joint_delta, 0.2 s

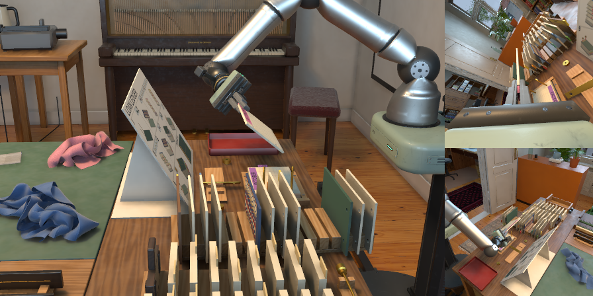R joints 19 53 23 87 54 83 99, 564 175 204, -29 93 -21, 63 2 -77, 4. Torso joints 524. Base. Camera 689 1434 575, -5 -93 -35, -100 6 1

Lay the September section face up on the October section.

R499526486501503525558496 B500500500
